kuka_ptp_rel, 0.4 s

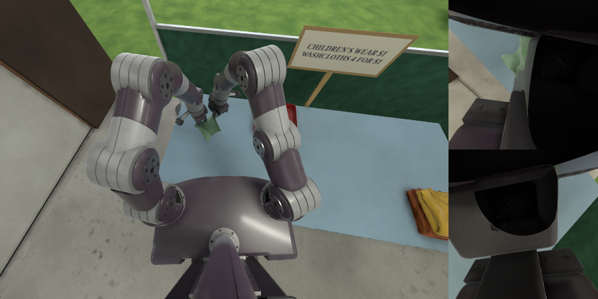R joints -23 58 -22 105 15 31 -112, 499 26 197, 9 18 -98, 84 52 17, 2. L joints -14 17 39 93 -9 24 -37, 453 108 194, 15 3 -99, -85 -51 -15, 3. Torso joints 747. Base. Camera 2 -2 842, 42 -1 -91, -3 -100 0

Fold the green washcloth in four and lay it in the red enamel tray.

R: PTP_REL {A1 3.06, A2 -1.69, A3 0.44, A4 1.93, A5 1.28, A6 -6.23, A7 5.44}
R: GRIP(0.0)
L: PTP_REL {A1 -1.70, A2 4.12, A3 -2.31, A4 -5.77, A5 -4.12, A6 -0.20, A7 -5.42}
L: GRIP(0.0)
